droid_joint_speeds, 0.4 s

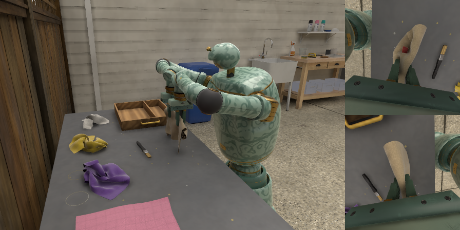R joints 131 33 -95 123 142 -103 30, 426 -100 134, 2 1 -100, -100 0 -2, 14. L joints 122 18 -86 113 143 -113 43, 423 20 132, 1 0 -100, 100 -1 1, 17. Torso joints 165. Base. Camera 821 1053 563, -31 -89 -33, -94 33 0

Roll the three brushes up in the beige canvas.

[-0.19, 0.01, -0.07, -0.13, 0.02, 0.00, -0.15, 0.90, -0.19, -0.04, -0.06, -0.16, 0.01, 0.02, -0.14, 0.88, 0.000, 0.000, 0.000, 0.000]
